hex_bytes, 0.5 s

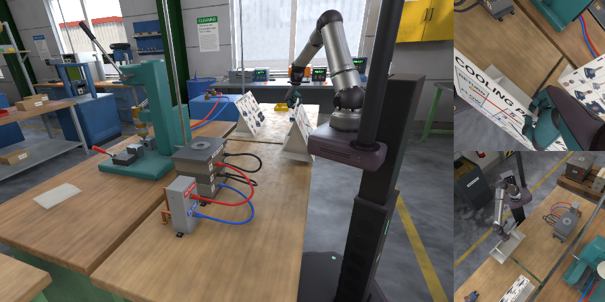R 397 386 1396, 49 86 -12, -84 50 21, 0, tips 18 36 106, 20 50 107, 6 45 63, -10 42 56, -22 42 51. Base. Camera 664, -3 42 91, 100 6 0

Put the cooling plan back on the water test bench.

DF688D7AC800800800FFB800800800800800800800800800800800800800800800800800800
